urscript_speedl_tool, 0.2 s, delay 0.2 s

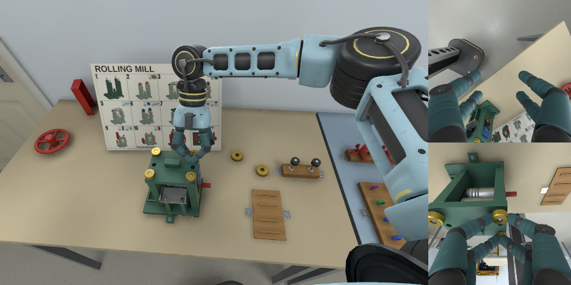R -53 436 303, -4 90 -44, 99 0 -10, 16, tips 19 -15 131, 19 17 131, -19 5 127, -19 -5 127. L -459 358 84, 1 100 0, -72 1 70, 56, tips 19 36 131, 19 -36 131, -19 -36 131, -19 36 131. Base. Camera 1486, 0 78 62, 100 0 0

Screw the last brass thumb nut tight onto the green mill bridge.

speedl(in_tool([0.003, -0.016, -0.001, 0.37, -0.01, 0.76]), a=5) # right
rq_move(252) # right
set_thumb([0.000, 0.000, 0.000]) # right
set_index([0.000, 0.000, 0.000]) # right
set_middle([0.000, 0.000, 0.000]) # right
set_ring([0.000, 0.000, 0.000]) # right
speedl(in_tool([0.000, 0.000, 0.000, 0.00, 0.00, 0.00]), a=5) # left
rq_move(126) # left
set_thumb([0.000, 0.000, 0.000]) # left
set_index([0.000, 0.000, 0.000]) # left
set_middle([0.000, 0.000, 0.000]) # left
set_ring([0.000, 0.000, 0.000]) # left
set_base([0.000, 0.000, 0.00])
